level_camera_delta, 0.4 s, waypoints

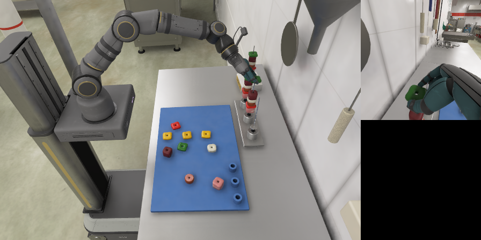R 231 557 745, 68 73 -1, -2 0 -100, 19, tips 13 17 104, 12 62 105, 5 37 57. Base. Camera 794, -5 71 70, 100 7 0

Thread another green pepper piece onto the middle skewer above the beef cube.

R500543500500500500485t501506499i501494499m500500501 B500500500
